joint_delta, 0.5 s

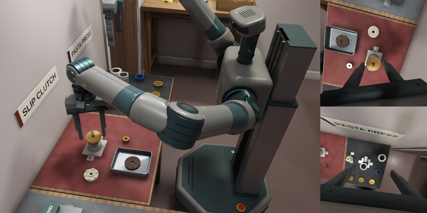R joints 140 5 -121 58 144 -100 44, 613 -38 252, 0 0 -100, 0 -100 0, 128. L joints 133 48 -122 88 117 -93 142, 610 384 77, 0 0 -100, 95 32 0, 67. Torso joints 447. Base. Camera 330 1034 770, 5 -77 -64, -99 -10 4

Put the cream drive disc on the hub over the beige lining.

R500500500499500500500500 L519496515460509454475500 B500500500
